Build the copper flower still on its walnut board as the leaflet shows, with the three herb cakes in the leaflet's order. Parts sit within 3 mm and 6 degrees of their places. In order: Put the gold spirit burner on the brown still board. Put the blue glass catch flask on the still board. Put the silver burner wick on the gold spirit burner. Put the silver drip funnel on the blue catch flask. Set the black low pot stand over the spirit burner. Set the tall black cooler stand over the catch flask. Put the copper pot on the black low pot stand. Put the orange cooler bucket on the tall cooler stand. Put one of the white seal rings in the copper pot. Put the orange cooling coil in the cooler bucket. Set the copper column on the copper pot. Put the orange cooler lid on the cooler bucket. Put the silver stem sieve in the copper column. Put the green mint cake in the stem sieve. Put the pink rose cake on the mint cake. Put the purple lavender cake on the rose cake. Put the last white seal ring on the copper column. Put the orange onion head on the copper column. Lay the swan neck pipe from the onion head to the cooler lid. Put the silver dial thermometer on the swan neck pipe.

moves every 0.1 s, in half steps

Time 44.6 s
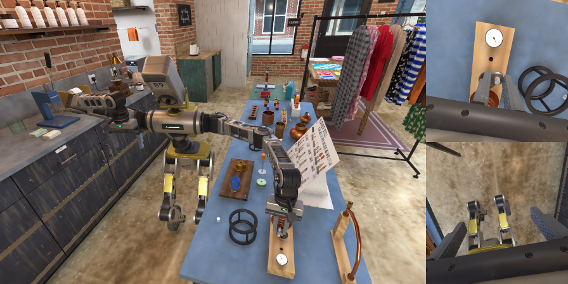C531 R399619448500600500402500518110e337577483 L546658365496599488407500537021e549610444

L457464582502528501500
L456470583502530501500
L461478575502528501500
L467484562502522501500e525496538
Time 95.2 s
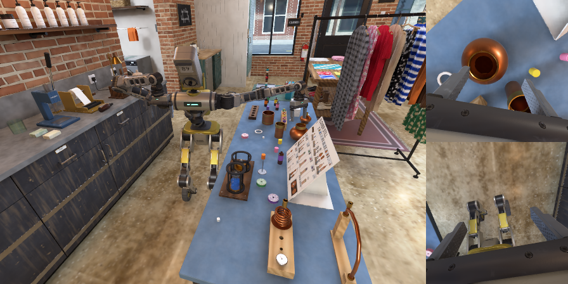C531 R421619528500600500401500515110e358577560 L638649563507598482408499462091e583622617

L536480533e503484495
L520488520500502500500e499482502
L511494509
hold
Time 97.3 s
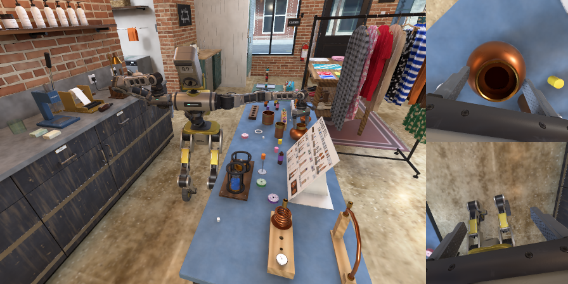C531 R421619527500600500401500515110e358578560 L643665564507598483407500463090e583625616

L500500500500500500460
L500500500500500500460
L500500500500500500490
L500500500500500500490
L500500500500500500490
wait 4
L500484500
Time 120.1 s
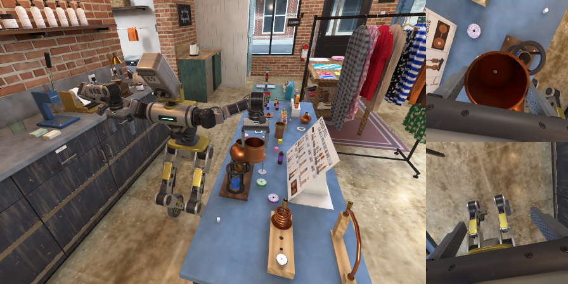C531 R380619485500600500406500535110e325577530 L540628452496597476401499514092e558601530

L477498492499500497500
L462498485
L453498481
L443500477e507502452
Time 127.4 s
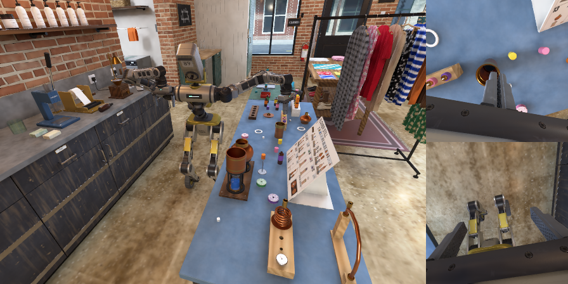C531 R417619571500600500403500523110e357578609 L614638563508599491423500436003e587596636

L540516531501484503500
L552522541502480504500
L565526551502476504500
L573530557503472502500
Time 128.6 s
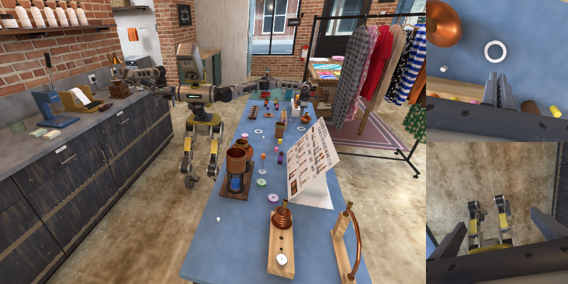C531 R417619572500600500403500523110e357578609 L656661597501600499471499404003e592606630

L522536517
L510526507501496498500
L505512503
L502504501500500500500
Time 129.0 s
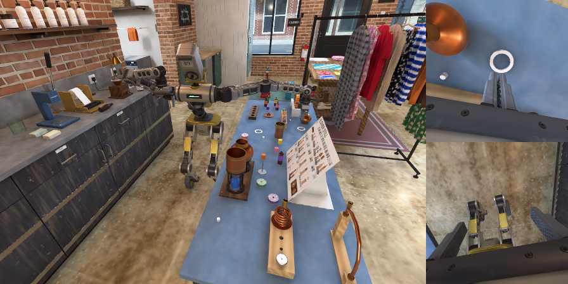C531 R417619572500600500403500523110e357578609 L660667599501600500476500403003e592609627

hold
L499500497
hold
L500508496
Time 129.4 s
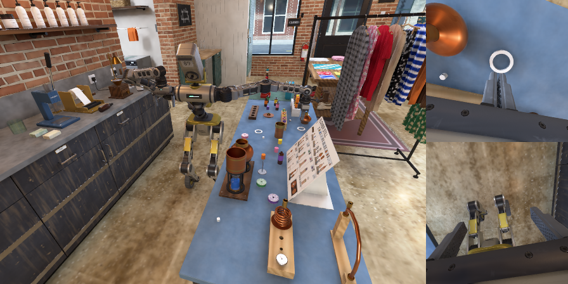C531 R417619571500600500403500523110e357578609 L660667599501600500475500403003e593610626

L502520494
L503530492
L503538492
L502548489
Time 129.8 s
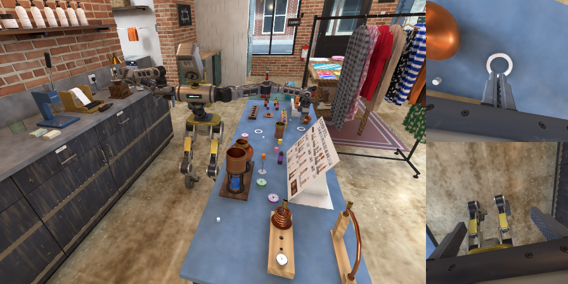C531 R417619572500600500403500523110e357578609 L660674597501600500475500403003e593612624

L502552489
L500544496
L501536498
L501524498
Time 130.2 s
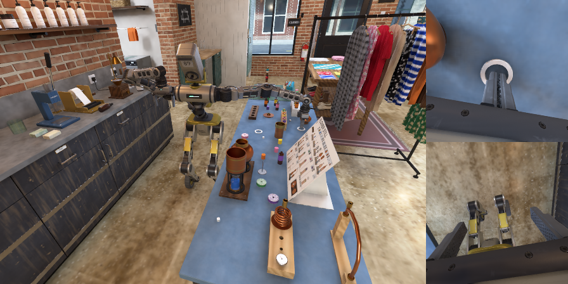C531 R417619572500600500403500523110e357578609 L660684596501600500475500403003e594617622

L500514500
L501506503
L500502500500500500517
hold
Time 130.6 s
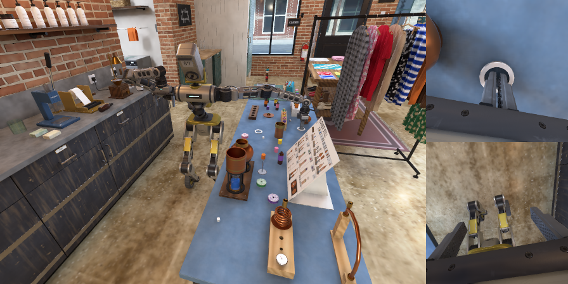C531 R417619572500600500403500523110e357578609 L660686596501600500475500403019e594618621

L500500500
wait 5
L499502497
hold
hold
hold
L500486500
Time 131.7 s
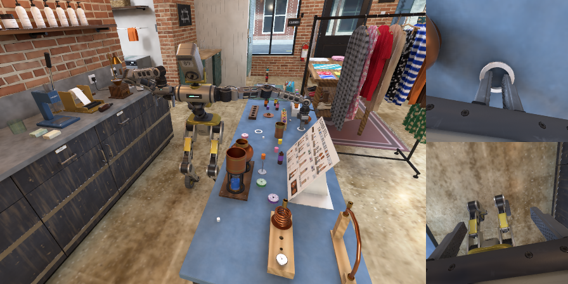C531 R417619572500600500403500523110e357577609 L660686596501600500475500403018e594618621

L498468499
L494448498
L483434494500498500500
L458432485500494500500e487458553
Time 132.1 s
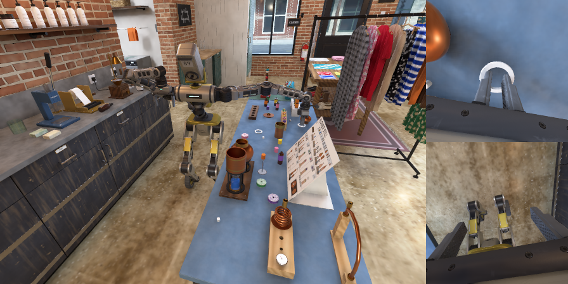C531 R417619571500600500403500523110e357577609 L659675595501600500476500403018e593612625

L431434474500492500500e481456566
L417438470500492500500e480460561
L414440468500492500500
L412444467501492503500
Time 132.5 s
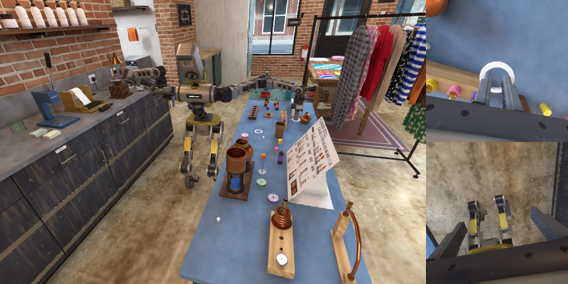C531 R417619572500600500403500523110e357577609 L642661589502600500482500402018e589602638

L412444467501490503500
L412444467499490502500
L412446467499492502500
L412448467501492503500e489480510
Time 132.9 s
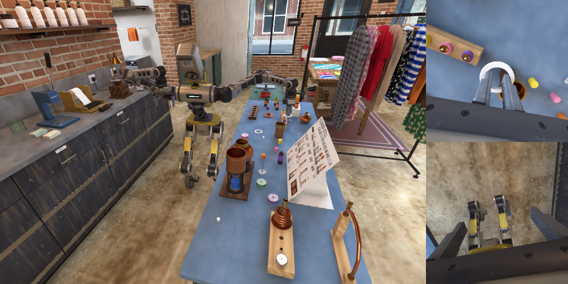C531 R417619572500600500403500523110e357577609 L623648581502600500488500401018e584595643

L414448468501490503500e493484503
L425454473499492502500
L439464477498494503500
L457476482
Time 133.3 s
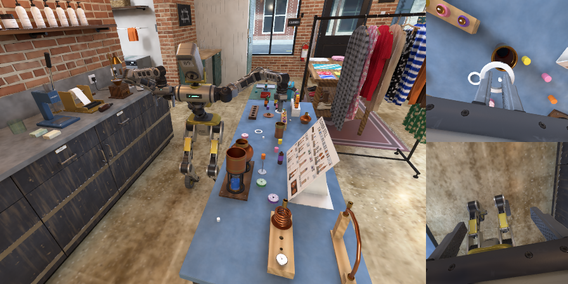C531 R417619572500600500403500523110e357577609 L606638575502600500494500400018e583591643

L473484487501496503500
L484492495
L496498500
hold
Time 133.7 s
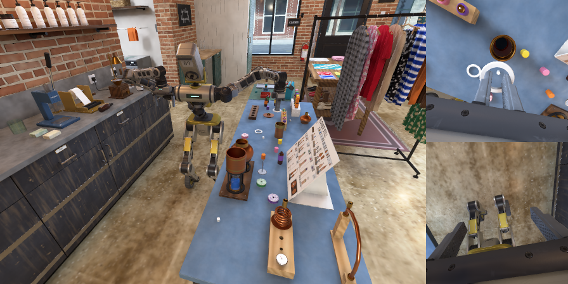C531 R417619572500600500403500523110e357577609 L602636574501600500496500400018e583590642

hold
hold
B504500500
B511500498
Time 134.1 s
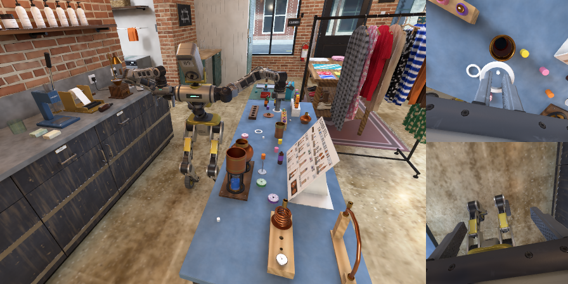C531 R417619571500600500403500523110e357577609 L602636573500600500496500400018e583590642

B521500497
B532500496
B542500495
B550500493
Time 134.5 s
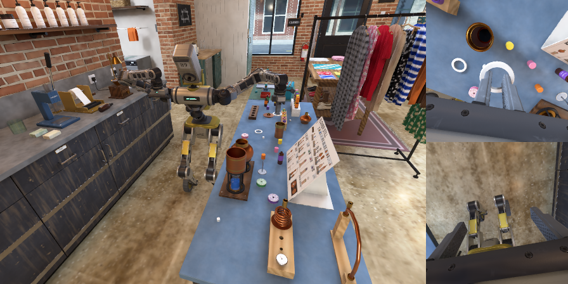C531 R412619556500600500403500525110e354577597 L598636556500600500494500400018e580590628

B556499492
B560499492
B564499491
B565500491
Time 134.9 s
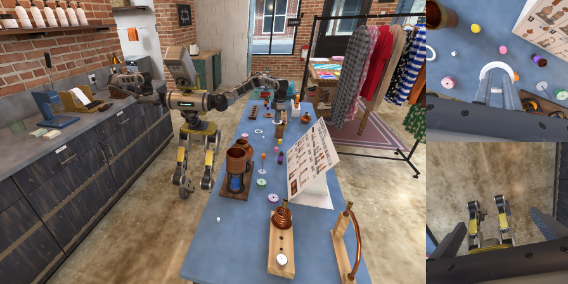C531 R403619531500600500404500527110e346577575 L588636526501600500492500400018e573590599

B565500491
B562500492
B558499492
B553499493
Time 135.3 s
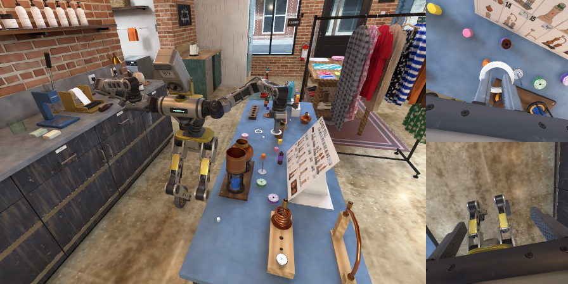C531 R394619506500600500405500530110e338577551 L579636496501600500489500401018e565590569

B546500493
B538500495
B528500496
B518500498
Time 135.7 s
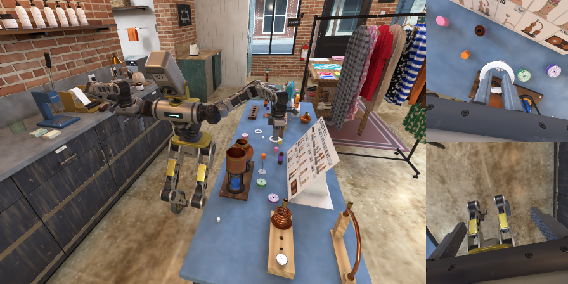C531 R388619492500600500405500531110e332577536 L573636479501600500488501401018e559590551

hold
hold
hold
hold
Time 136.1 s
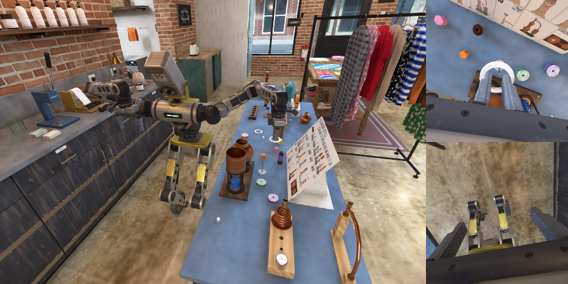C531 R388619492500600500405500531110e331577535 L573636479501600500488500401018e559590549

hold
hold
hold
L486498500
L467494500
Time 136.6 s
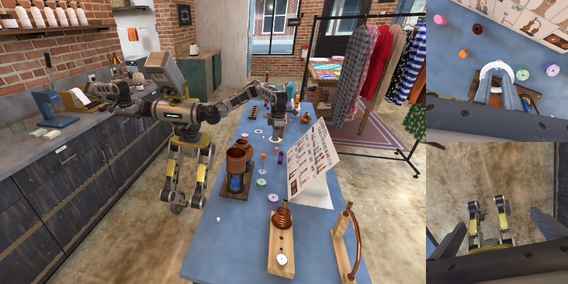C531 R388619492500600500405500531110e331577535 L572636479501600500488500401018e559590549

L447490501500498500500
L428488504
L411488505500498500500
L401488502500496500500
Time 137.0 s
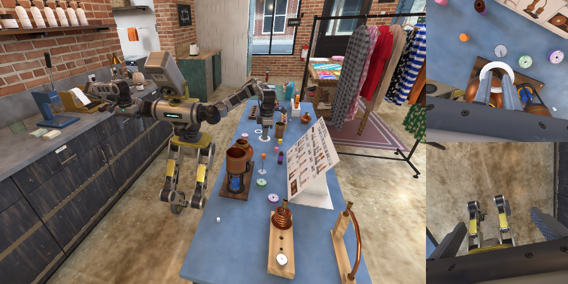C531 R388619492500600500405500531110e331577535 L556633479501600500489500401018e557587551

L396488502e497488493
L398492503499498502500e500490486
L410498503e500488481
L427504503501498503500e507500474
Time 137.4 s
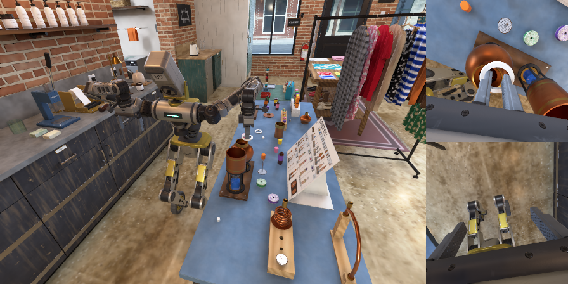C531 R388619492500600500405500531110e331577535 L535632480502600499491500400018e556584548

L451512502e514514475
L474514500e514518483
L488508500e508512491
L497502501500500500500
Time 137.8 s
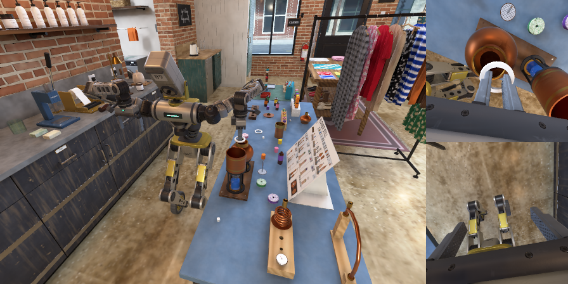C531 R388619492500600500405500531110e331577535 L528634480501600500492500400018e559587545

L500500500
hold
L502500501
L506500509
L511502516
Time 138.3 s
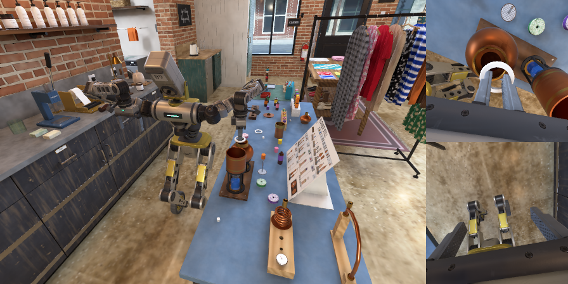C531 R388619492500600500405500531110e331577535 L528634481501600500492500400018e559587546

L512510518499500502500
L514520516
L508522510
L502518504
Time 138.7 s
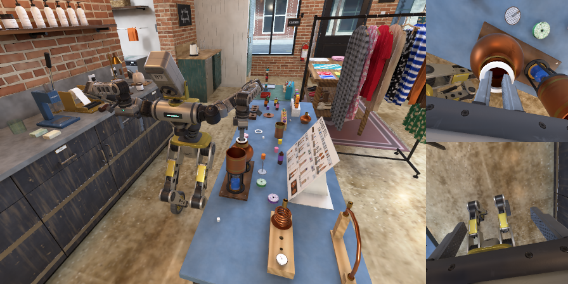C531 R388619492500600500405500531110e331577535 L531637484500600499492499400018e558589551

L500516500
L500516500
L500516500
L499518502
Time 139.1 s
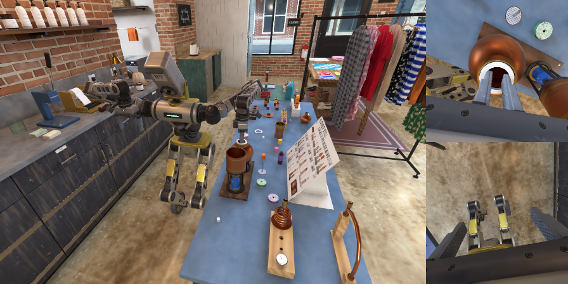C531 R388619492500600500405500531110e331577535 L531641484500600500492500400018e558589551

L500516500
L500512500
L500506500
hold
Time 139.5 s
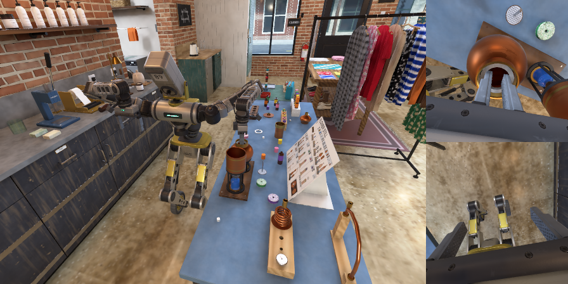C531 R388619492500600500405500531110e331577535 L531643484500600499492499400018e558590551

hold
L501500498502500501491
L499498497502500501491
L499498497
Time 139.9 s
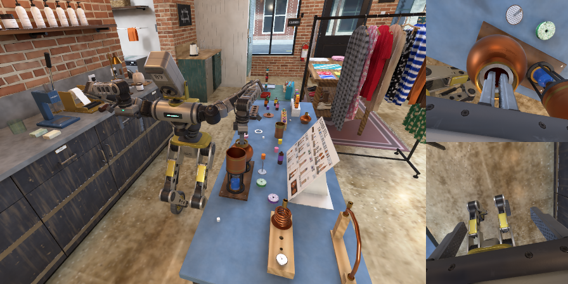C531 R388619492500600500405500531110e331577535 L531643484500600500492500400008e558590551

hold
hold
hold
L500500500500500500503
L500500500500500500503
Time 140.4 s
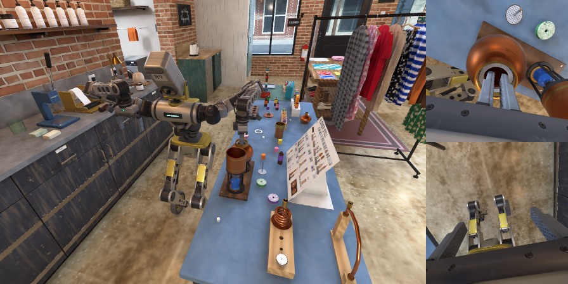C531 R388619492500600500405500531110e331577535 L531643484500600500492500400011e558590551

L500500500500500500496
hold
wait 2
L502500501
hold
